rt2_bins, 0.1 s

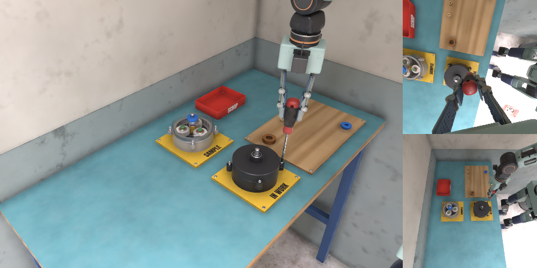R 443 31 1093, 1 1 -100, -90 -44 -1, 31. Base. Camera 83 720 1583, 56 -57 -60, -72 -70 -1

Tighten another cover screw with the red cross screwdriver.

0 128 128 128 128 128 85 255 128 128 128
